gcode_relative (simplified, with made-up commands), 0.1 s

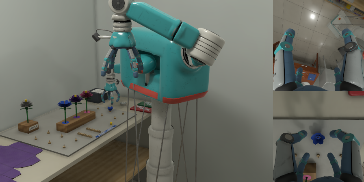R -79 -626 884, 0 -2 -100, 34 94 -2, 72, tips 0 -43 123, 42 0 123, 0 42 123, -42 0 123. L 424 313 1339, 0 0 -100, 0 -100 0, 126, tips 0 73 123, 73 0 123, 0 -73 123, -73 0 123. Base. Camera 1009 1225 1590, -55 -78 -29, -82 57 0

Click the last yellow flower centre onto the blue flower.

T1 G91 G1 X1.0 Y-0.4 Z-4.3 A0.0 B0.0 C0.0 S66.2
T1 M100 (thumb) 0.0 5.2 0.0
T1 M100 (index) -4.3 0.0 0.0
T1 M100 (middle) 0.0 -4.0 0.1
T1 M100 (ring) 4.0 0.0 0.1
